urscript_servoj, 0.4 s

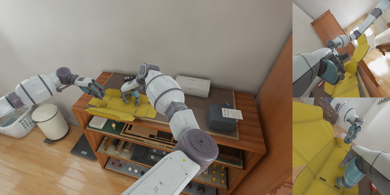R joints 105 32 -73 76 103 -71 -53, 827 -59 35, 1 0 -100, 1 100 0, 23, tips 21 28 153, 22 88 155, 9 55 93. L joints 90 44 -61 77 142 -64 -81, 792 122 65, 0 -64 -77, -1 77 -64, 0, tips 21 -49 152, 30 -64 154, 6 -63 154. Torso joints 390. Base. Camera 193 -401 715, 69 26 -68, 31 -95 -5
servoj([1.8306, 0.5618, -1.2692, 1.3203, 1.8054, -1.2322, -0.9222]) # right
rq_move(205) # right
set_thumb([0.021, 0.028, 0.153]) # right
set_index([0.022, 0.088, 0.155]) # right
set_middle([0.009, 0.055, 0.093]) # right
servoj([1.5727, 0.7720, -1.0600, 1.3418, 2.4824, -1.1117, -1.4163]) # left
rq_move(255) # left
set_thumb([0.021, -0.049, 0.152]) # left
set_index([0.030, -0.064, 0.154]) # left
set_middle([0.006, -0.063, 0.154]) # left
set_torso([0.390])
set_base([0.000, 0.000, 0.0000])

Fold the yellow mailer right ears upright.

servoj([1.8247, 0.5522, -1.2844, 1.3080, 1.7907, -1.2326, -0.9248]) # right
rq_move(197) # right
set_thumb([0.021, 0.027, 0.153]) # right
set_index([0.022, 0.095, 0.156]) # right
set_middle([0.008, 0.055, 0.093]) # right
servoj([1.6983, 0.6135, -1.0613, 0.9750, 2.4738, -1.3011, -1.4688]) # left
set_thumb([0.022, -0.051, 0.152]) # left
set_index([0.030, -0.062, 0.154]) # left
set_base([0.000, 0.000, 0.0003])
